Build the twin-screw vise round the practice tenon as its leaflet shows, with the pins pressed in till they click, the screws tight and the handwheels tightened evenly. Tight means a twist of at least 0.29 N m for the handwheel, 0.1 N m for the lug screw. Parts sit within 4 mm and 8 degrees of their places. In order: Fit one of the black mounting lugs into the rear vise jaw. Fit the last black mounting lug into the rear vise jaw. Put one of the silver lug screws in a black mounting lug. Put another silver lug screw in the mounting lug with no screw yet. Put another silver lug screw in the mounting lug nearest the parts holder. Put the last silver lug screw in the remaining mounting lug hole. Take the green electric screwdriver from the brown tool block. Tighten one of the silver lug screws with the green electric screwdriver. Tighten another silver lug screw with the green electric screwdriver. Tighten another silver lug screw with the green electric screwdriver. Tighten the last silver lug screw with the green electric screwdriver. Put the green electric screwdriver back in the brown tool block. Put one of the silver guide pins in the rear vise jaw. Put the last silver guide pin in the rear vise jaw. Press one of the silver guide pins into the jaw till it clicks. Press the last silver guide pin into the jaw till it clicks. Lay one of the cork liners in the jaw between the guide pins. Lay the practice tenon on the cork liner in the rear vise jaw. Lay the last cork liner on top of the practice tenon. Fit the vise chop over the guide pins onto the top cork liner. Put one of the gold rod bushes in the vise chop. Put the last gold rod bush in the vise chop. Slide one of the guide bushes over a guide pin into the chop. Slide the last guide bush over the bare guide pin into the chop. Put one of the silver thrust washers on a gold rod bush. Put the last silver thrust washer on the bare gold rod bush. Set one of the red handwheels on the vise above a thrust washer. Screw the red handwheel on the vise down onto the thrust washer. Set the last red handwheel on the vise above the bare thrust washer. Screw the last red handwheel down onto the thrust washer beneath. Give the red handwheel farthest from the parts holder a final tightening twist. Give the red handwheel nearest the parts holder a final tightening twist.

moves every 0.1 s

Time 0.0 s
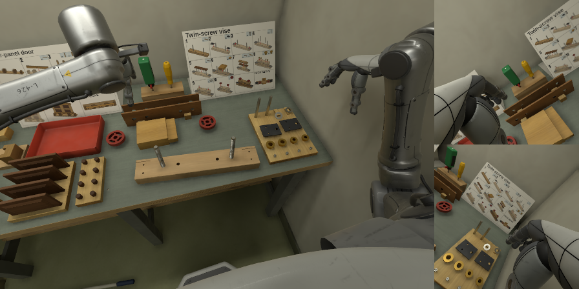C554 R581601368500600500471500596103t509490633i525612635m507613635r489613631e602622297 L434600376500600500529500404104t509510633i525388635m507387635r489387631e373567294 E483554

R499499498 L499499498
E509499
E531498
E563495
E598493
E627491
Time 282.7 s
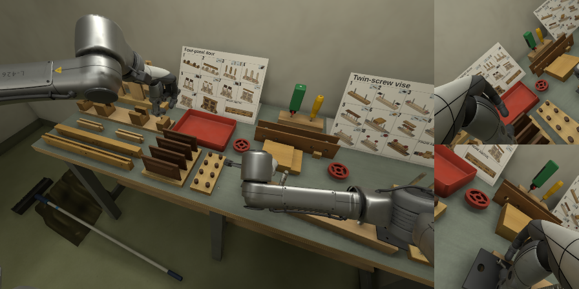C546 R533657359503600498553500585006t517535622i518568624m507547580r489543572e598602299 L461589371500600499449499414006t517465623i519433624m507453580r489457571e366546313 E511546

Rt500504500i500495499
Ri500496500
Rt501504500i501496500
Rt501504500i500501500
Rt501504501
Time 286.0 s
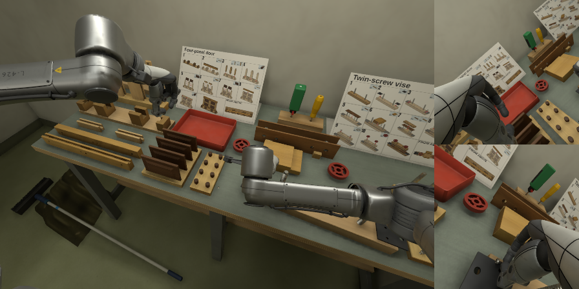C546 R533653359503600498553500585000t519546622i519560624m507548570r489546562e598601300 L461589371500600499449499414006t517465623i519433624m507453580r489457571e366546312 E511546

R493468502e495486512
R491462502e494483514
R489460504500499503500e495484513
R489465505499498506500e498488508
R491479507499497512500e505495500
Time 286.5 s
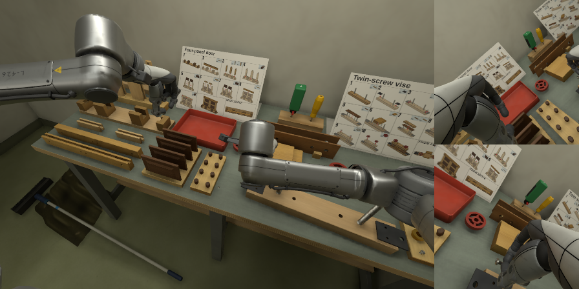C546 R527635361498600497551503586000t519546622i519560624m507548570r489546562e597594305 L461589371501600499449499414006t517465623i519433624m507453580r489457571e366546312 E511546

R494493508499496516500e513502491
R497500508500495519500e518507485
R498500509501494519500
R500499509501494519500
R502499509501493519500
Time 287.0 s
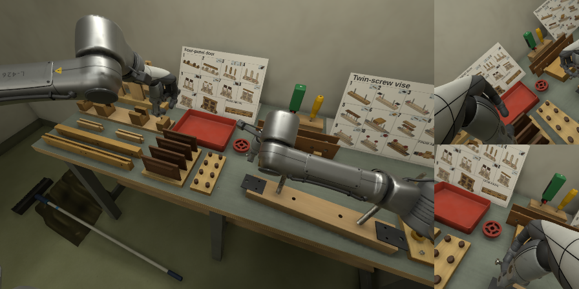C546 R524634366467594495539518590000t519546622i519560624m507548570r489546562e604596299 L461589371500600499449499414006t517465623i519433624m507453580r489457571e366546312 E511546

R505498508502493519500
R506498508503492519500
R508497507504492519500
R510498506504492519500
R511498505505492519500
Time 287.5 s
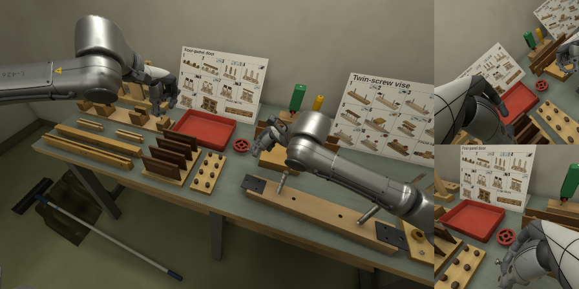C546 R526632370440580492519524595000t519546622i519560624m507548570r489546562e614600289 L461589371501600499449499414006t517465623i519433624m507453580r489457571e366546312 E511546

R511499504505491518500e517503480
R511500503506491518500e515502482
R511501503506492518500e513501484
R512503503506493518500
R511504502506494517500
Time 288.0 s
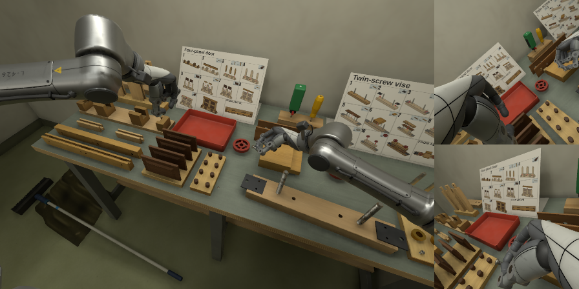C546 R530632372420559488498517599000t519546622i519560624m507548570r489546562e621601280 L461589371500600499449499414006t517465623i519433624m507453580r489457571e366546312 E511546

R511506502505495516500
R510507503504497515500
R509507504504499513500
R508508503503500511500
R506508502502500508500
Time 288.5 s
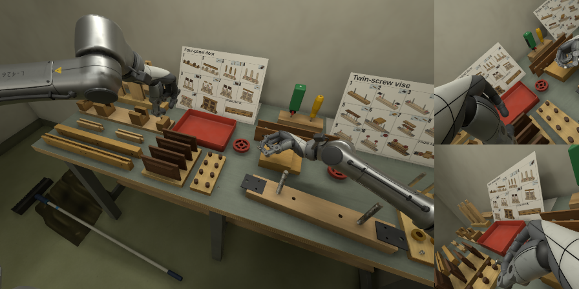C546 R534635374409540488491509599000t519546622i519560624m507548570r489546562e622603276 L461589371500600499449499414006t517465623i519433624m507453580r489457571e366546312 E511546

R504506501501501506500
R503503500
hold
hold
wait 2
L495496502501503500500t500501500i500499500
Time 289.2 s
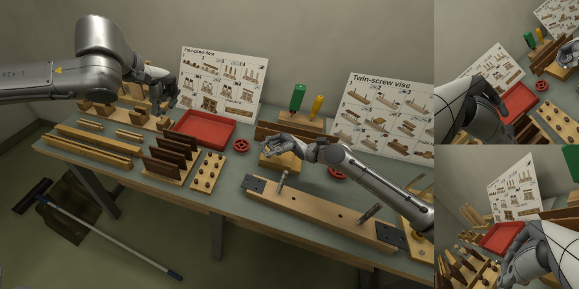C546 R534636375408537489492508599000t519546622i519560624m507548570r489546562e621606275 L461589371500600499449499414006t517465623i519433624m507453580r489457571e366546312 E511546

L489492505502506501500t500503500i500498500
L481487509503510501500
L477484511504513501500
L475483514506516502500
L476484516507518502500
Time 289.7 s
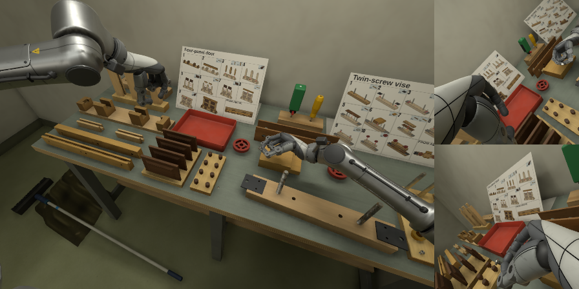C546 R534636375408537489492508599000t519546622i519560624m507548570r489546562e621606275 L453584375499600504436502423009t517467623i519432624m507453580r489457571e361541306 E511546

L478486517508518502500
L480487517508518501500
L483489516509518501500
R500499499 L486492516509518501500
L490495515509518502500
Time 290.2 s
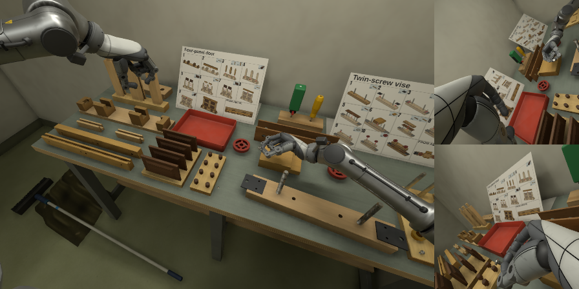C546 R534636375408537489492508599000t519546622i519560624m507548570r489546562e621606275 L442578386500598520414510451009t517468623i519432624m507453580r489457571e359538301 E511546

L494497514509518501500
L497501513509517501500
L499503513509517501500
L502506512509518501500
L506508511509518500500
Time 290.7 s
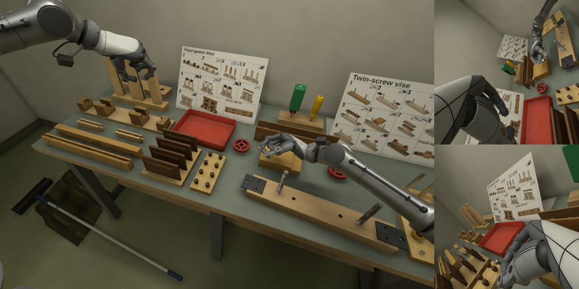C546 R534636375408537489492508599000t519546622i519560624m507548570r489546562e621606275 L440578393506594533403514478009t517468623i519432624m507453580r489457571e360542304 E511546

L510512510509518500500
L514515509508518500500
L518517508507519499500e516521520
L521518506507519499500
L525518504508519499500
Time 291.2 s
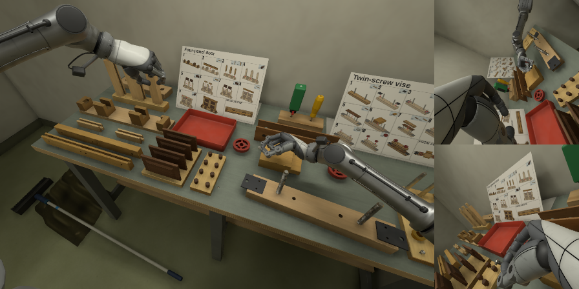C546 R534636375408537489492508599000t519546622i519560624m507548570r489546562e621606275 L448586400521588542403516516009t517468623i519432624m507453580r489457571e366551312 E511546

L527519502507518499500
L530521500506518498500
Rt501504499i501495497 L533521498506519498500
L535521496506519498500
L537521494506519498500e528521520
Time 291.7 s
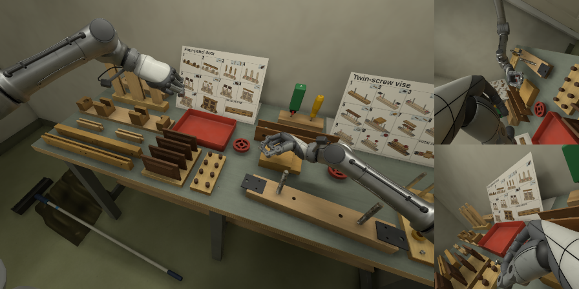C546 R534636375408537489492508599000t519546623i519560623m507548570r489546562e621606275 L462596400537583543413515546009t517468623i519432624m507453580r489457571e376564322 E511546

L538521491506519498500e529520519
L539520489506519497500e530520518
L541519487505518497500
L542518485505519497500
L542517483505519497500
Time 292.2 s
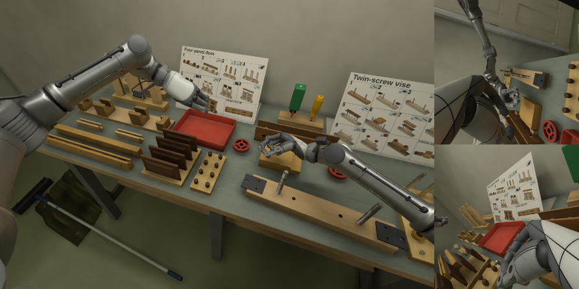C546 R534636375408537489492508599000t519546623i519560623m507548570r489546562e621606275 L485608395555576534436512576009t517468623i519432624m507453580r489457571e390574330 E511546

L541517481504519497500
L541516479504519497500e536513513
L540516477504519497500e536511512
L539515475504518497500e535511510
L537514475503518497500
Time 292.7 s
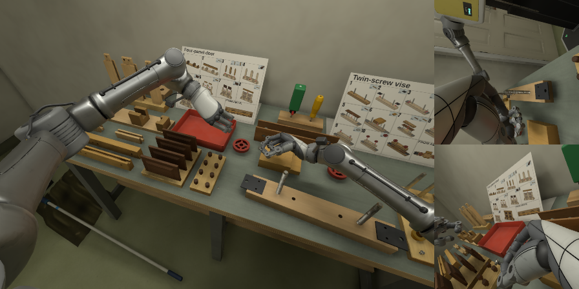C546 R534636375408537489492508599000t519546623i519560623m507548570r489546562e620606275 L506617384569570518466509594009t517468623i519432624m507453580r489457571e407582336 E511546

L533511479503516497500
L530511483503514497500
L525510487502510498500
L523509490501507499500
L521508494
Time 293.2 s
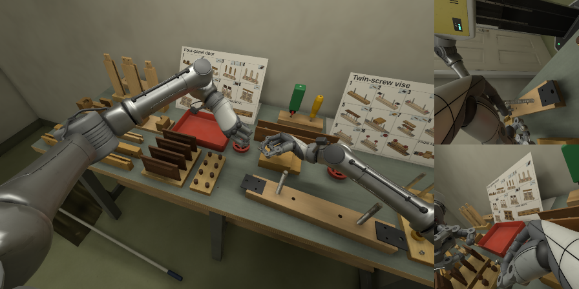C546 R534636375408537489492508599000t519546623i519560623m507548570r489546562e620606275 L521622375574567505488506599009t517468623i519432624m507453580r489457571e422587338 E511546

L520509496e520501503
L517508497
L513507498
L508503498
hold
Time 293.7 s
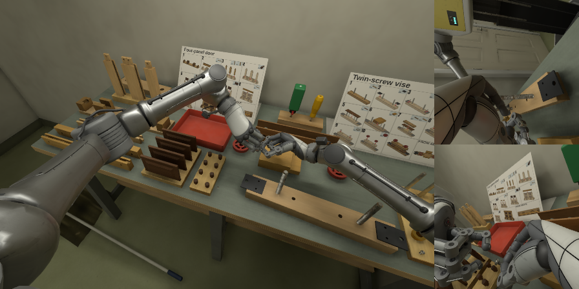C546 R534636375408537489492508599000t519546623i519560623m507548570r489546562e620606275 L530626374574567504489506599009t517468623i519432624m507453580r489457571e429587339 E511546

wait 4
L499499499
hold
Rt501505497i500496498
hold
L499499499
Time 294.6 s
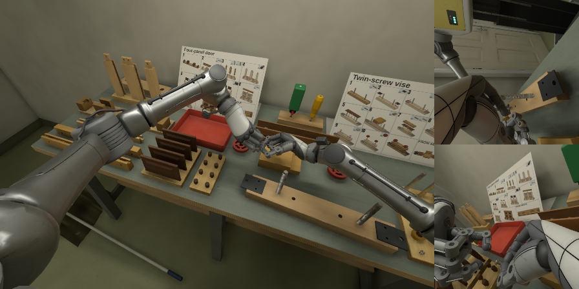C546 R534636375408537489492508599000t519546622i519560623m507548570r489546562e620606275 L530626374574567505488506599009t517468623i519432624m507453580r489457571e429587339 E511546

hold
L499501499500501498500t500499500
L500505500500501496500
L502508500499502494500
L503508500498502493500
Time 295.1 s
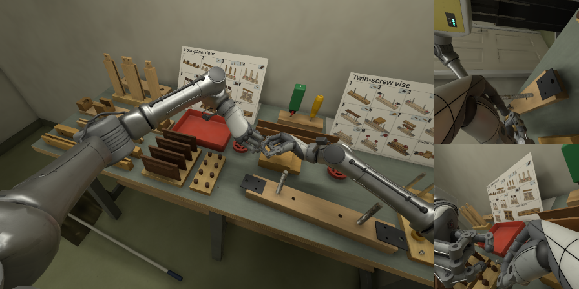C546 R534636375408537489492508599000t519546622i519560623m507548570r489546562e620606275 L530628375577563503490507599009t517467623i519432624m507453580r489457571e430589339 E511546

L502508500498502494500
L502506499499501496500
L502504499
L502504499
L502504499
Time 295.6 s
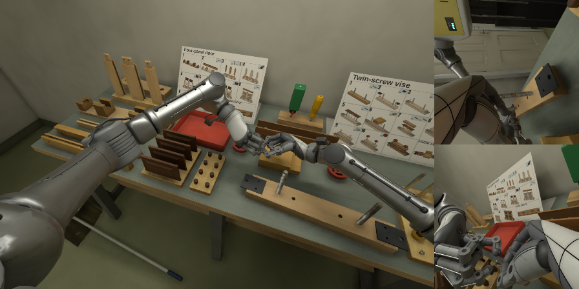C546 R534636375408537489492508599000t519546622i519560623m507548570r489546562e620606275 L532631375581558500493510599009t517467623i519432624m507453580r489457571e433592337 E511546

L502504499
L502503499
hold
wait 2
Lt500499500i499501500
L498498499
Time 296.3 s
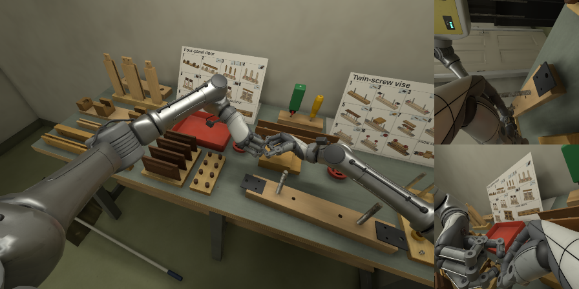C546 R534636375408537489492508599000t519546622i519560623m507548570r489546562e620606275 L533633375581559500493510599009t517467623i519432624m507453580r489457571e435593337 E511546

Li500501500
hold
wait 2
Lt501495500i500504500
Lt501494500i500506500
Lt501494500
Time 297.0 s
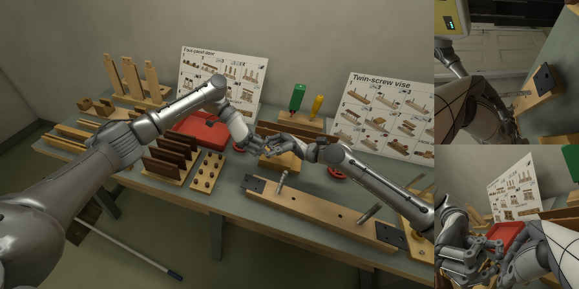C546 R534636375408537489492508599000t519546622i519560623m507548570r489546562e620606275 L533633375581559500493509599001t518462623i518436624m507453580r489457571e434593337 E511546

Li501506499
Lt500499499i500504499
Lt501495498i501504498m500500499r500500499
Lm500500497r500500497
hold
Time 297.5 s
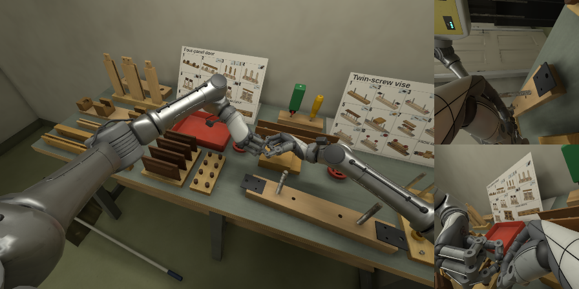C546 R534636375408537489492508599000t519546622i519560623m507548570r489546562e620606275 L533633375581559500493509599000t518461623i519438624m507453578r489457569e434593337 E511546

Lm500500497r500500497
Lm500500497r500499497
hold
Rt501503499i501498499
Rt500501500i500499500
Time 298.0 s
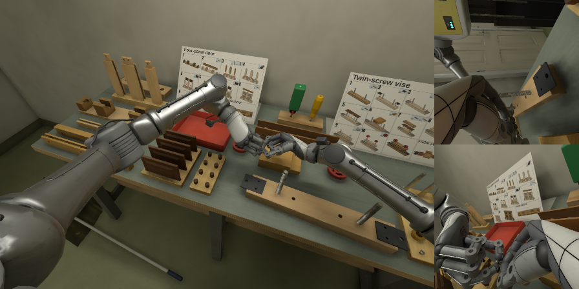C546 R534636375408537489492508599000t519546622i519560623m507548570r489546562e620606275 L533633375581559500493510599000t518461623i519438624m507453575r489456566e434593337 E511546

Rt500499500i500501500
hold
Rt499494500i499504500m500499503r500499503
Rt499491500i499507500m500499505r500499506
Ri499505500r500499506
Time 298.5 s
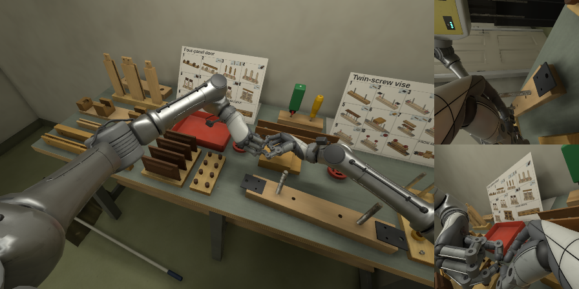C546 R534636375408537489492508599001t518539622i518565623m507547573r489545566e620606275 L533633375581559500493510599000t518460623i519438624m507453575r489456566e434593337 E511546

Rr500499506
Ri500499501m500500502
Rm500500502
Rt500499500i500500501m500500502
R500500499i500501500m500500502r500500501
R500501499m500500502
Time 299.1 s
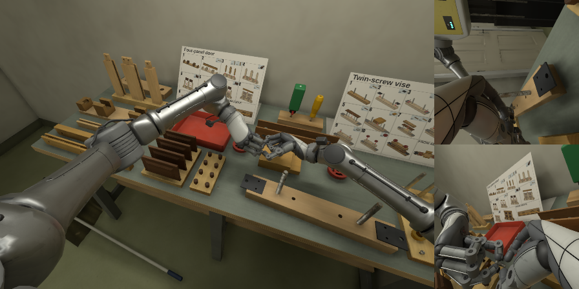C546 R534636375408537489492508599004t517536622i518566624m507547576r489544571e620606275 L533633375581559500493510599000t518460623i519438624m507453575r489456566e434593337 E511546

Ri500500499m500500502
Rm500500502
Rm500500502
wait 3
R498498499
hold
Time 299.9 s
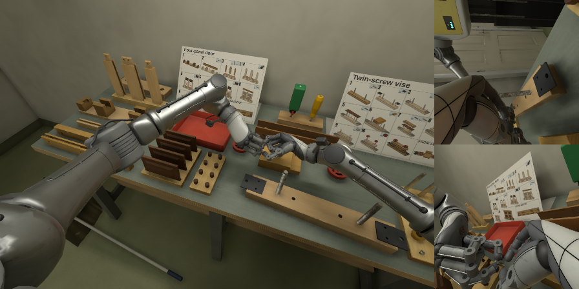C546 R534636375408537489492508599005t517535622i518566624m507546580r489544571e620606275 L533633375581559500493509599000t518460623i519438624m507453575r489456566e434593337 E511546

R498499499
hold
hold
R504498499
R509496500
R512495500
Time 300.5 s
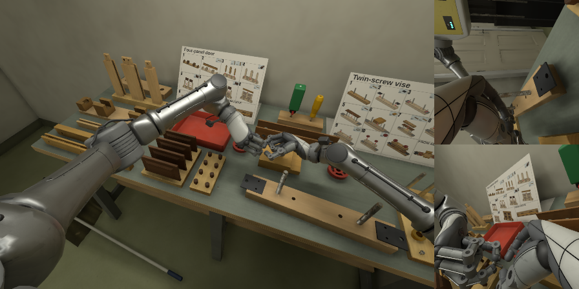C546 R536636375408537489492508599005t517535622i518566624m507546580r489544571e621606274 L533633375581559500493510599000t518460623i519438624m507453575r489456566e435593337 E511546

R513494500
R516490501
R519485502
R520484501
R519484501
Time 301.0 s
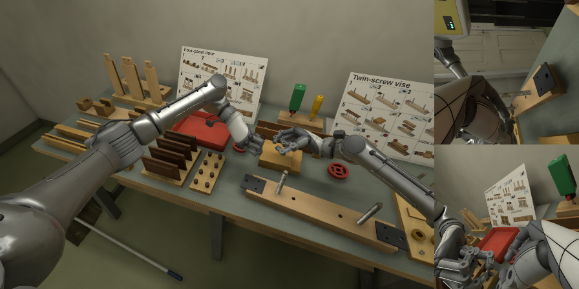C546 R546630376408537489492508599005t517535622i518566624m507546580r489544571e624603273 L533633375581559500493510599000t518460623i519438624m507453575r489456566e434593337 E511546

R515487501
R511489501e503493503
R505494500
R502497499
hold
hold
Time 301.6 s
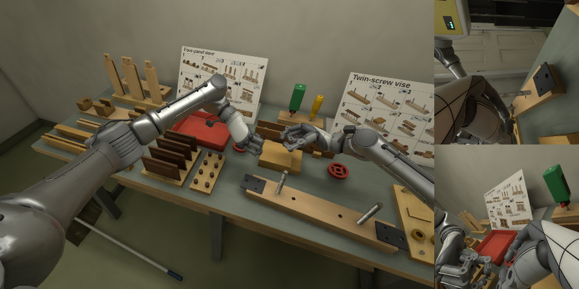C546 R550627376408537489492508599005t517535622i518566624m507546580r489544571e626600272 L533633375581559500493510599000t518460623i519438624m507453575r489456566e434593337 E511546

L498499496499497502500
L497499494498494504500
L496499492496491507500
L495499490495488509500
L495500488494486510500e480497499
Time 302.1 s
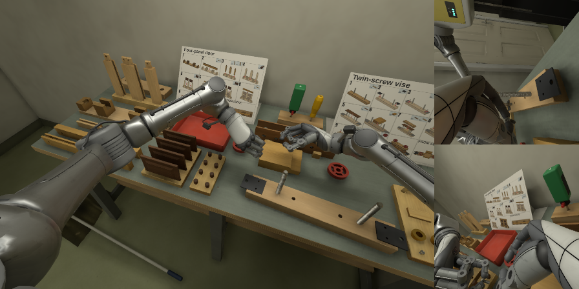C546 R550627376408537489492508599005t517535622i518566624m507546580r489544571e626600272 L532633373575566507480513597000t518460623i519438624m507453575r489456566e428594336 E511546

L495501488494486511500
L496501489493486511500
L497502489493485511500
L497502490493485511500
L498502490494485511500
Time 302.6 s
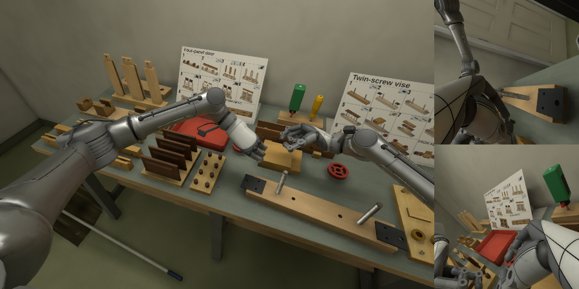C546 R550627376408537489492508599005t517535622i518566624m507546580r489544571e626600272 L530635368559580515455517588000t518460623i519438624m507453575r489456566e419591336 E511546

L499504490494486510500
L500507489494487510500
L502512487495489509500
L505518486496490508500e505499502
L508521487496491507500
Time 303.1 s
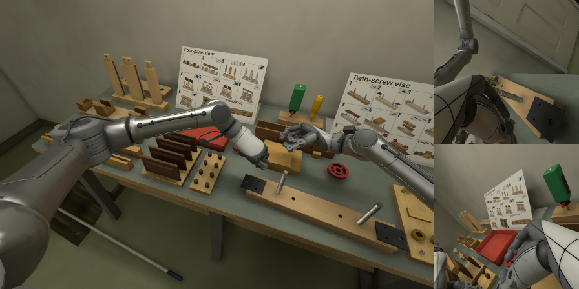C546 R550627377408537489492508599005t517535622i518566624m507546580r489544571e626600273 L530641363538591517432515572000t518460623i519438624m507453575r489456566e417588337 E511546

L510521489497491506500
L509518491497493505500
L506513494498495504500
L503506497
hold
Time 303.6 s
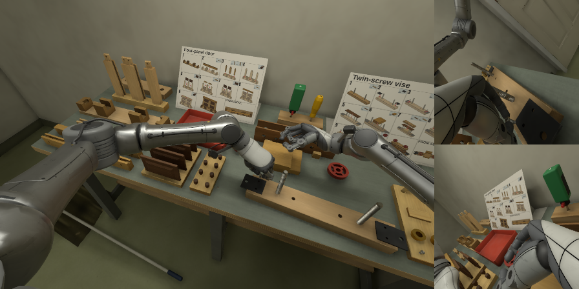C546 R550627377408537489492508599005t517535622i518566624m507546580r489544571e626600272 L533650359528595516424512563000t518460623i519438624m507453575r489456566e422590337 E511546

hold
hold
L498503499
L498506499
L498508499
L499506499
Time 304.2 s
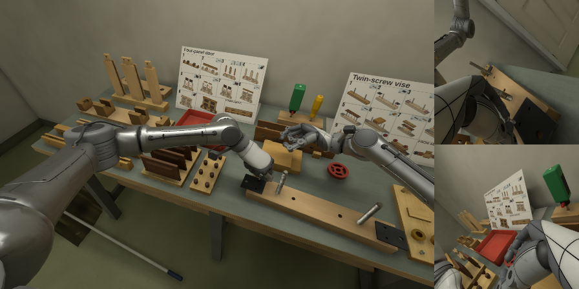C546 R550627377408537489492508599005t517535622i518566624m507546580r489544571e626600273 L533652359528594517424512563000t518460623i519438624m507453575r489456566e422592336 E511546

L499505499
L499503499
hold
hold
L500499499
hold
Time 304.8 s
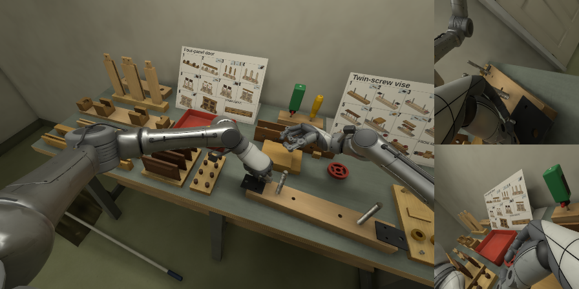C546 R550627377408537489492508599005t517535622i518566624m507546580r489544571e626600272 L533654359528594517424512563000t518460623i519438624m507453575r489456566e422593336 E511546

hold
L499500499
hold
L499501499
L499501499
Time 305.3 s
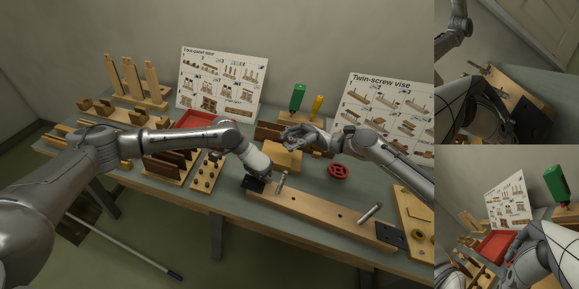C546 R550627377408537489492508599005t517535622i518566624m507546580r489544571e626600272 L533654359528594517424512563000t518460623i519438624m507453575r489456566e422593336 E511546

L499502499
hold
L499501499
L499501499
hold
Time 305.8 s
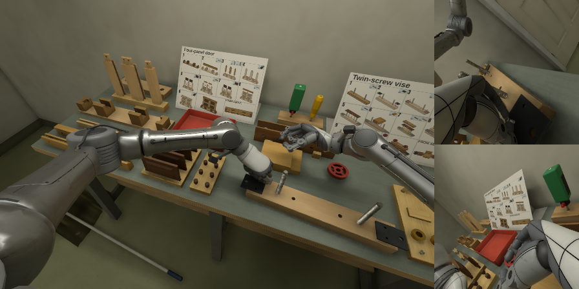C546 R550627377408537489492508599005t517535622i518566624m507546580r489544571e626600272 L533656359528594517424512563000t518460623i519438624m507453575r489456566e423594336 E511546

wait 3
L499500499
hold
L499500499
L499500499
hold
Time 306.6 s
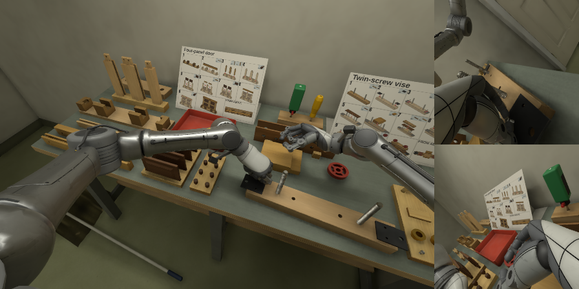C546 R550627377408537489492508599005t517535622i518566624m507546580r489544571e626600272 L533656359528594517424512563000t518460623i519438624m507453575r489456566e423594335 E511546

L499500499
hold
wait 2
Lt501498499i500502499
Lt500499500i500501500
Lt500501500i500499500
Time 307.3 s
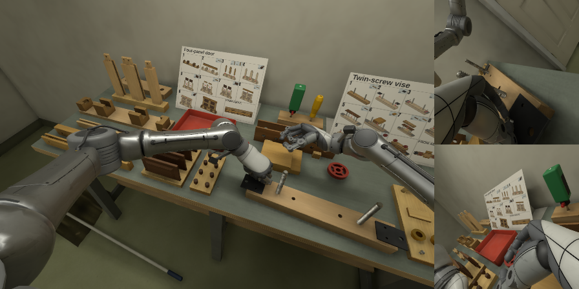C546 R550627377408537489492508599005t517535622i518566624m507546580r489544571e626600272 L533656359528594517424512563000t518461623i519437624m507453575r489456566e423594335 E511546

Lt500501500
Lt500501500i500499500
Lt500501500i500499500
Lt499505500i499495500
Lm500500502r500501503
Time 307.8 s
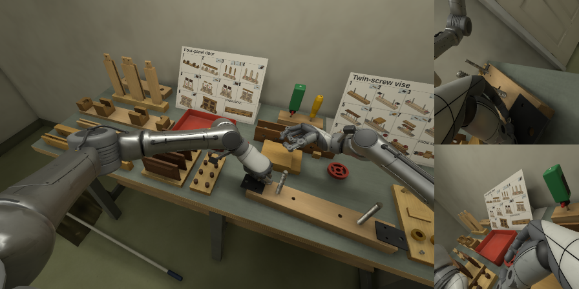C546 R550627377408537489492508599005t517535622i518566624m507546580r489544571e626600272 L533656359528594517424512563005t517464623i519434624m507453575r489456566e423594335 E511546

Li499497499m500500504r500501504
Lm500500505
Lm500500502r500500503
Lm499500502
hold
L499498499
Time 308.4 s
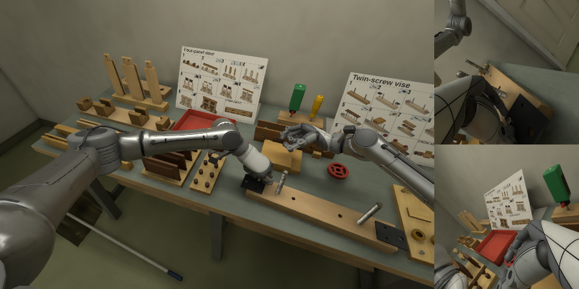C546 R550627377408537489492508599005t517535622i518566624m507546580r489544571e626600273 L533656359528594517424512563008t517467623i518432623m506453580r489457571e423594335 E511546

hold
hold
hold
L499491499
L499482499
L499473499
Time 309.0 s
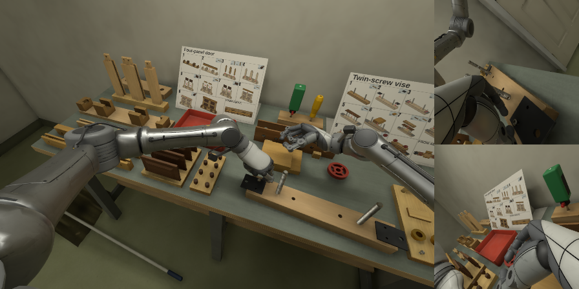C546 R550627377408537489492508599005t517535622i518566624m507546580r489544571e626600272 L533653359528594517424512563008t517467623i518432623m506453580r489457571e422592336 E511546

L500468498e498482508
L499461499
L499454499
L499448499
L499445499
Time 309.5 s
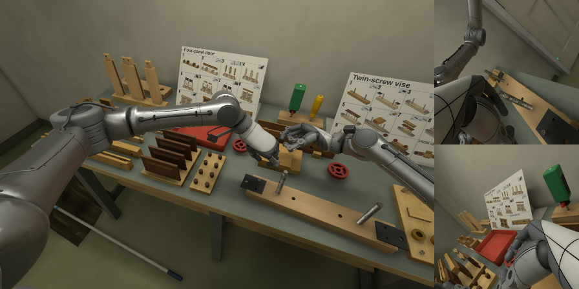C546 R550627377408537489492508599005t517535622i518566624m507546580r489544571e626600272 L533629359528594517423512563008t517467623i518432623m506453580r489457571e419581340 E511546

L494448500499498500500e493471507
L489454501498495500500
L482466502497489500500
L478479502496484501500
L474487503496482501500
